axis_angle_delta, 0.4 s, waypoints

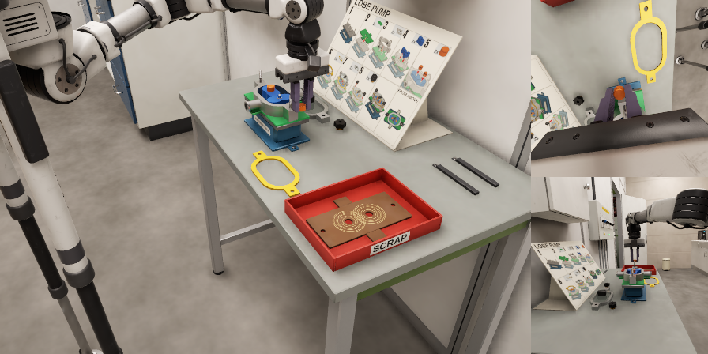R 659 -311 141, 0 0 -100, -94 34 0, 19. Camera -76 -941 633, 56 58 -58, 70 -71 -3

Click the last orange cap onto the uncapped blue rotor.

position: 2.6 7.4 4.4; rotation: 0.01 0.73 0.69 0.4; gripper: 0.0
